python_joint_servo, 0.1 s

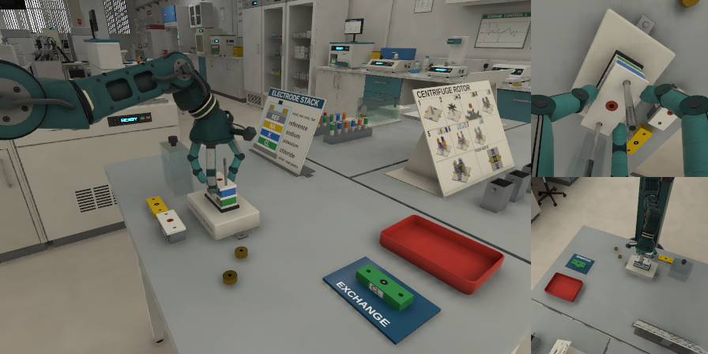R joints -24 24 76 -14 -62 -157, 545 183 99, 0 0 -100, -100 -7 0, 53, tips 0 -37 153, 30 17 152, -29 17 152. Torso joints 835. Base. Camera 343 -419 385, 44 80 -41, 88 -48 0
arm.servo_j([-0.422, 0.414, 1.323, -0.249, -1.086, -2.746])
arm.gripper.move(0.053)
arm.move_thumb(0.000, -0.037, 0.153)
arm.move_index(0.030, 0.017, 0.152)
arm.move_middle(-0.029, 0.017, 0.152)
torso.move(0.835)
base.move(0.000, 0.000, 0.000)

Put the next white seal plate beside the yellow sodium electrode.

arm.servo_j([-0.422, 0.414, 1.324, -0.249, -1.086, -2.746])
arm.gripper.move(0.027)
arm.move_thumb(0.000, -0.024, 0.149)
arm.move_index(0.018, 0.011, 0.147)
arm.move_middle(-0.016, 0.010, 0.147)
